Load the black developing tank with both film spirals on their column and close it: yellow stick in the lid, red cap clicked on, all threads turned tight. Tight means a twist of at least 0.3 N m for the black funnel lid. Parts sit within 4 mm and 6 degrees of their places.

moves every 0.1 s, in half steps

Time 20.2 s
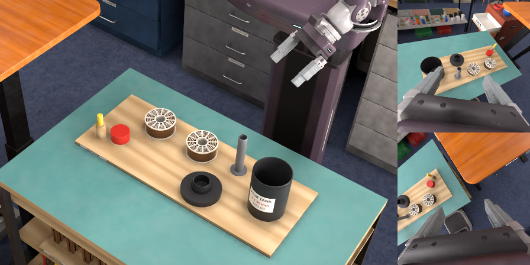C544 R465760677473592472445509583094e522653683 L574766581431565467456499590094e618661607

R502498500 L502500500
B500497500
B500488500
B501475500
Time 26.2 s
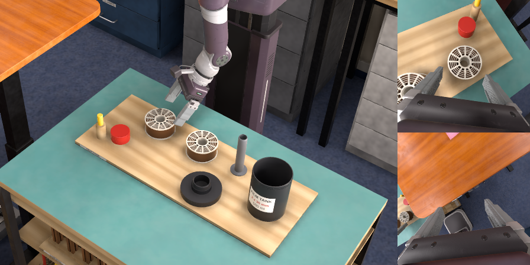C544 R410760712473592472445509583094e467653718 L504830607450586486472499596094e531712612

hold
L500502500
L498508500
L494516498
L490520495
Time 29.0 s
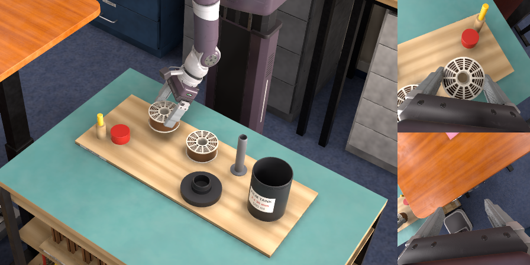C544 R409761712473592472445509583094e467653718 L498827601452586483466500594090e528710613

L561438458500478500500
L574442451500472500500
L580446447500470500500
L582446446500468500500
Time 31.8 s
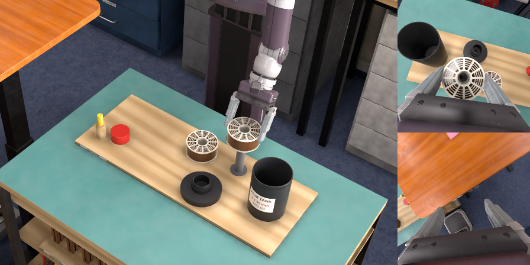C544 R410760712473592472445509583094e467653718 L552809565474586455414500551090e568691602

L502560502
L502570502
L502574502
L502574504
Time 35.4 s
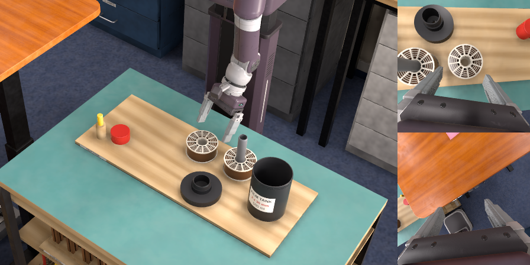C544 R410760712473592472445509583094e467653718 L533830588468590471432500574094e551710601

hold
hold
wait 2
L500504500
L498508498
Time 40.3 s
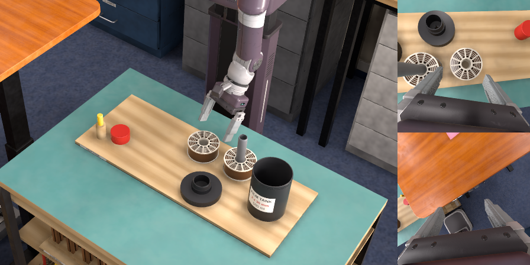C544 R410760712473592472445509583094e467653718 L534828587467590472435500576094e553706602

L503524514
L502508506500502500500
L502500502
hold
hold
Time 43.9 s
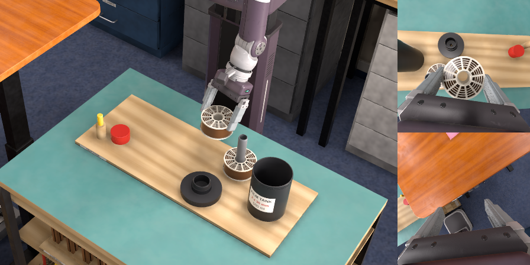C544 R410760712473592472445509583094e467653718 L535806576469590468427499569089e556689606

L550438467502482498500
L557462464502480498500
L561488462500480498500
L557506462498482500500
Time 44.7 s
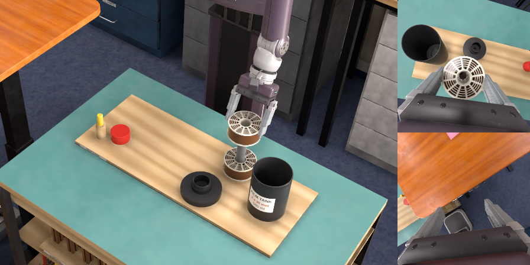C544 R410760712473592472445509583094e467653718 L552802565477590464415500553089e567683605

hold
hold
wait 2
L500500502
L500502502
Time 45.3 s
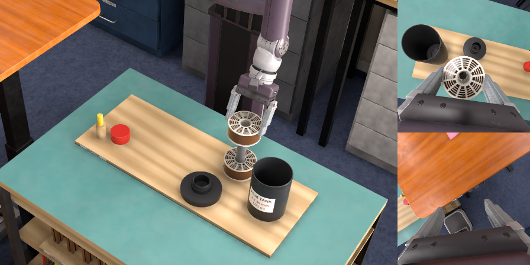C544 R410760712473592472445509583094e467653718 L552802566477590464415500553089e567684605

L500506502
L500512502
L500518502
L500526500
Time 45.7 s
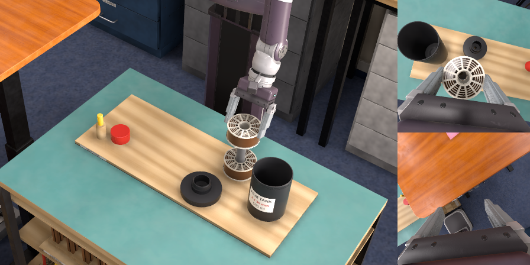C544 R410760712473592472445509583094e467653718 L552805566477590464415500553089e567686604

L500532500
L500544502e500540478
L502554502
L502560502
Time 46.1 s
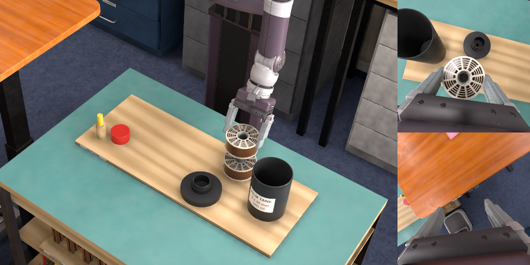C544 R410760712473592472445509583094e467653718 L552816566477590464415500553089e567694599

L502560502
L500550502
L502538502
L502522502
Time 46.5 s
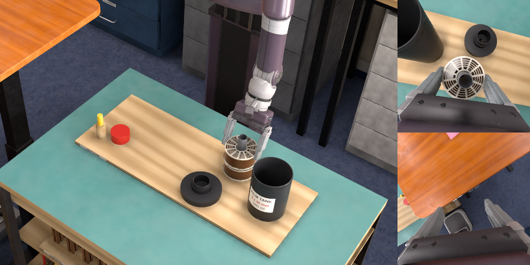C544 R410760712473592472445509583094e467653718 L552826565477590464415500553089e566705596

L502510502
L500502502
hold
hold
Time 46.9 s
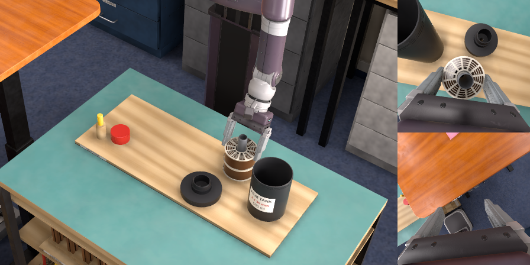C544 R410760712473592472445509583094e467653718 L552826566477590463415500553089e566706596

L500500502500500502510
hold
hold
hold
hold
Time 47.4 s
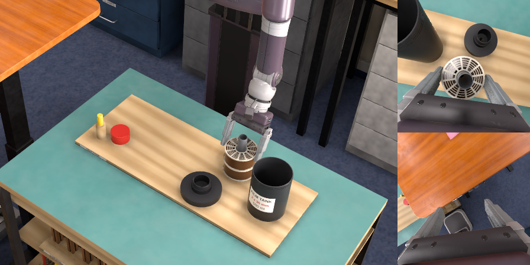C544 R410760712473592472445509583094e467653718 L551827566476590463415499553094e567707596

L502494500
L502488500502500498500
L502478500502502498500
L500470500
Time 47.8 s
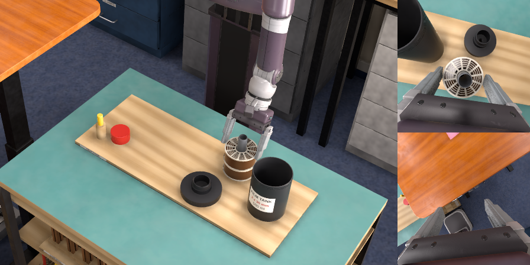C544 R410760712473592472445509583094e467653718 L552824566477590464415500553094e566704597

L500466500502502498500
L500466498
L500474498
L500482500502500500500
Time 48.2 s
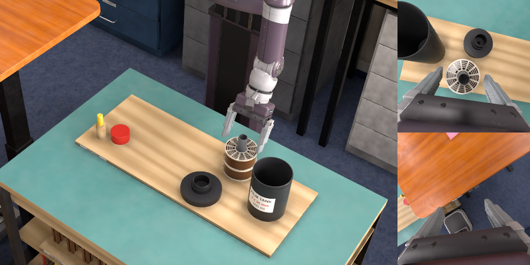C544 R410760712473592472445509583094e467653718 L551818565478591465416500554094e566698598

hold
hold
hold
L502498502500500500460
L502498502500500500460
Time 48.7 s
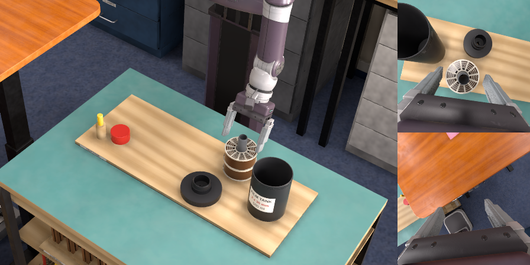C544 R410760712473592472445509583094e467653718 L551817565478591466416499554085e566697598

L502500500500500500460
L500500500500500500460
L500498502500500500467
L500498502
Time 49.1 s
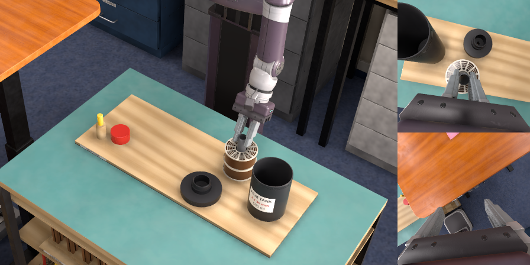C544 R410760712473592472445509583094e467653718 L551817565478591466416500554024e566697598

hold
hold
L502490500
L502480500
L502462500
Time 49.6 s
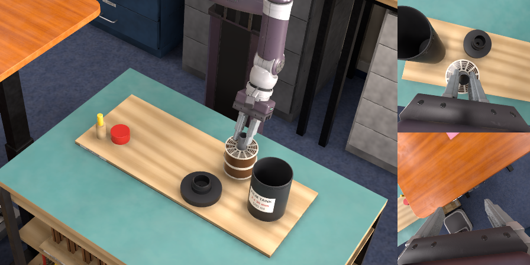C544 R410760712473592472445509583094e467653718 L552815565478591466416499554024e566695599

L502444498
L505424492
L509414489500498500500
L511406485
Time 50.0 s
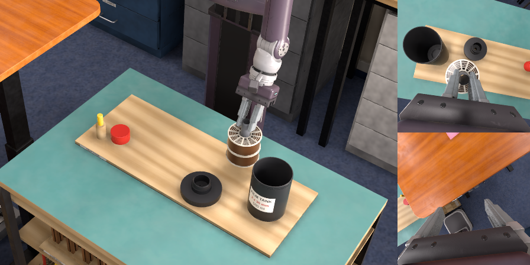C544 R410760712473592472445509583094e467653718 L553799564478591466415500553024e567683603

L511404481500496500500
L516410473500496500500
L521420463500494500500
L530442450500492502500
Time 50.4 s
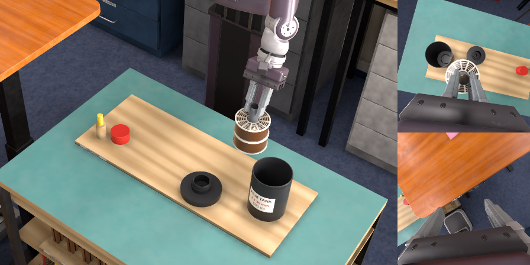C544 R410760712473592472445509583094e467653718 L556781558479591465414500550024e569668607

L536460438500490502500
L539480433498490500500
L536490436498490498500
L529494452498492500500
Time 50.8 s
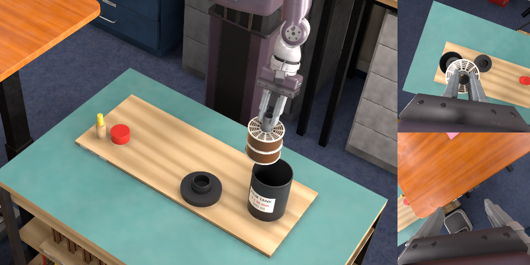C544 R410760712473592472445509583094e467653718 L564779545481592464410499544024e573667603

L518494471498494500500
L509494487
hold
hold
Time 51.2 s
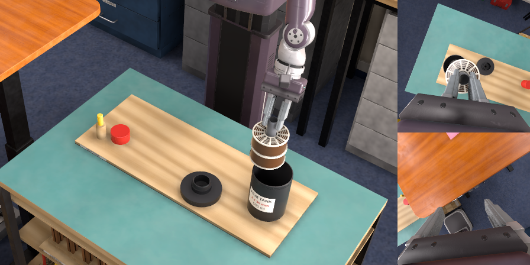C544 R410760712473592472445509583094e467653718 L565778542482591463410500543024e574668602

hold
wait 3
L498498504
hold
hold
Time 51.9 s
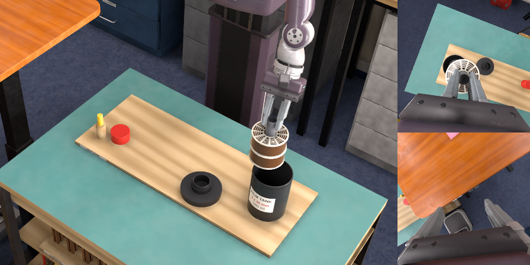C544 R410760712473592472445509583094e467653718 L565778542482591463410500543024e574668602

L502496502
hold
hold
L504498494
L509498485
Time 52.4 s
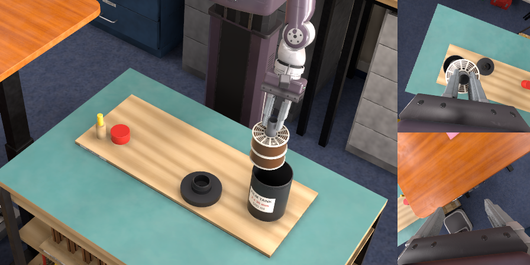C544 R410760712473592472445509583094e467653718 L565778541482591463410500543024e574668602

L516502473
L518506467
L516512469
L512518477
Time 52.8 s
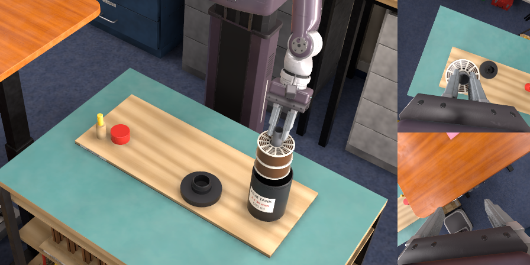C544 R410760712473592472445509583094e467653718 L569781535482591463410499543024e576672598

L507522488
L504522498
L502516504
L502508502
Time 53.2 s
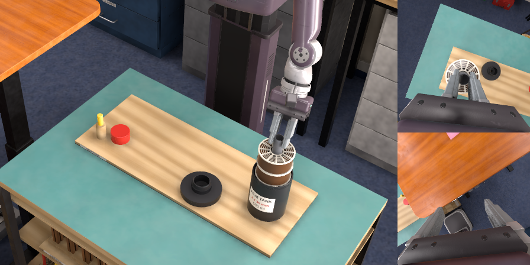C544 R410760712473592472445509583094e467653718 L569785534482591463410500543024e577676595

L500502502
hold
hold
hold
L502508502
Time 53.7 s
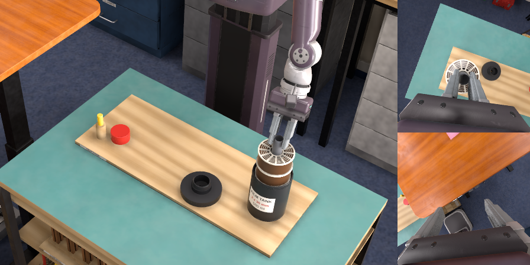C544 R410760712473592472445509583094e467653718 L569786534482591463410500543024e577677595

L502520502
L502538504
L500554504
L500572502
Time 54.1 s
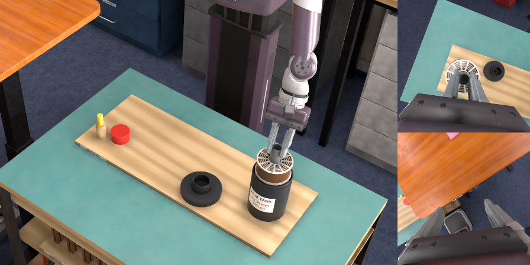C544 R410760712473592472445509583094e467653718 L569795534482591463410500543024e577682591

L500580504
L502578504500500500500
L502568502
L502554502
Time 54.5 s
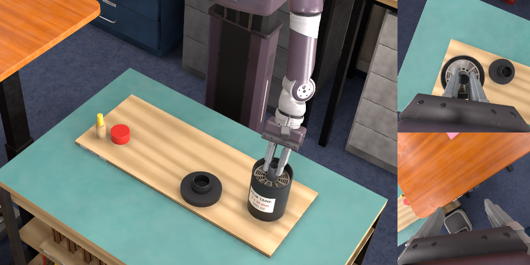C544 R410760712473592472445509583094e467653718 L569812534482591463410499543024e578695586

L500540504
L500522502
L500510502
hold
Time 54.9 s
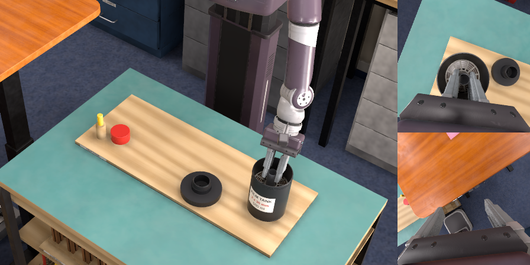C544 R410760712473592472445509583094e467653718 L569816534482591463410500543024e578701584

hold
hold
L500500502500500500516
hold
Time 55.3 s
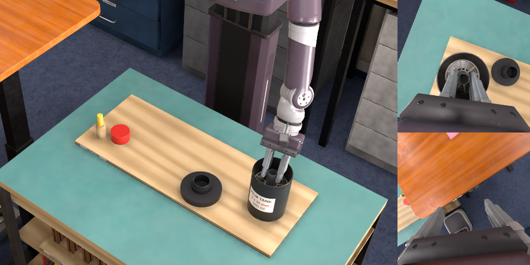C544 R410760712473592472445509583094e467653718 L569816534482591463410500543040e578701584

hold
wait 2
L502490502
L502482502
L500466502502500500500
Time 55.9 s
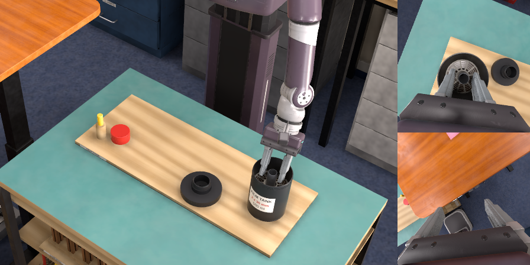C544 R410760712473592472445509583094e467653718 L569815534482591463410500543040e578700585

L496456504504502498500
L485452507508506497500
L473456510513508493500
L461470513515510491500
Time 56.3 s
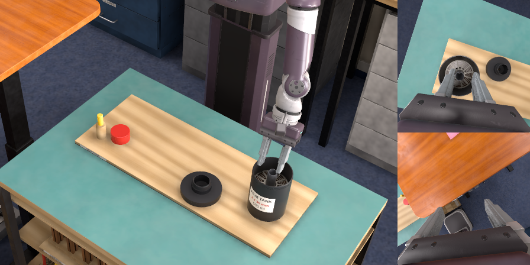C544 R410760712473592472445509583094e467653718 L566806535483593469411499546040e575691586

L453484515517514489500
L442492520519518489540
L430496523521520485500
L422502527523522484500
